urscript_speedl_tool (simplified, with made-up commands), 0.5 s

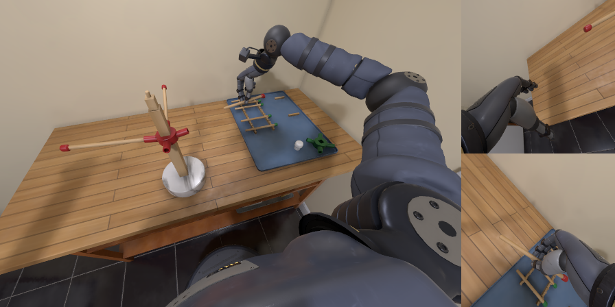R 56 348 549, 0 98 -20, -58 16 80, 5, tips 14 37 125, 20 58 125, 5 57 124, -10 40 66, -21 39 60. L -519 273 48, 0 100 0, 42 0 -91, 96, tips 15 12 123, 21 -106 124, 4 -106 125, -13 -107 122, -28 -104 102. Base. Camera 507, 0 78 62, 100 0 0

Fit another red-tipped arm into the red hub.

right: speedl(in_tool([0.189, -0.128, -0.071, 0.40, -0.11, 0.20]), a=5)
right: rq_move(255)
right: set_thumb([0.000, 0.000, 0.000])
right: set_index([0.000, 0.000, 0.000])
right: set_middle([0.000, 0.000, 0.000])
right: set_ring([0.000, 0.000, 0.000])
right: set_little([0.000, 0.000, 0.000])
left: speedl(in_tool([0.000, 0.000, 0.000, 0.00, 0.00, 0.00]), a=5)
left: rq_move(0)
left: set_thumb([0.000, 0.000, 0.000])
left: set_index([0.000, 0.000, 0.000])
left: set_middle([0.000, 0.000, 0.000])
left: set_ring([0.000, 0.000, 0.000])
left: set_little([0.000, 0.000, 0.000])
set_base([0.000, 0.000, 0.000])
